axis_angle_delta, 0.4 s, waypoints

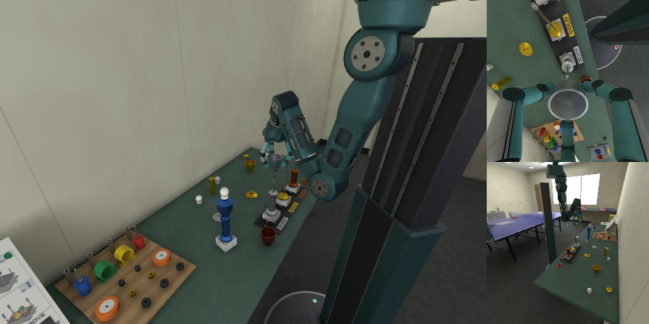R 186 -266 296, 0 0 -100, 10 100 0, 50, tips 0 -33 152, 29 17 152, -30 17 152. Base. Camera 463 454 697, -19 -86 -47, -98 21 1

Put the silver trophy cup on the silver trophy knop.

position: -1.0 -0.6 -1.1; gripper: 3.5; thumb: 0.0 1.2 -0.4; index: -1.6 -0.7 -0.6; middle: 1.6 -0.9 -0.6
base: 0.0 0.0 0.0
